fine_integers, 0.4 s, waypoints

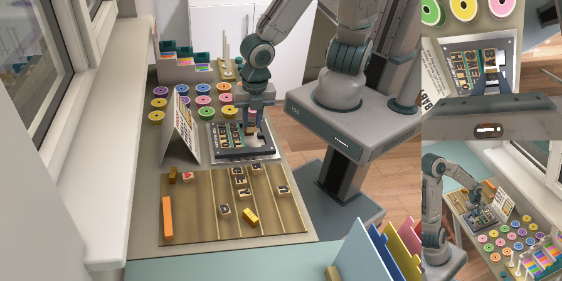R 403 -19 66, 0 0 -100, -89 45 0, 27. Base. Camera 883 545 633, -39 -65 -65, -85 53 -2
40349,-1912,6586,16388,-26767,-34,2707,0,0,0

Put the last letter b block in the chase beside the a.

40329,-1938,5730,16565,-26709,7,1913,0,0,0
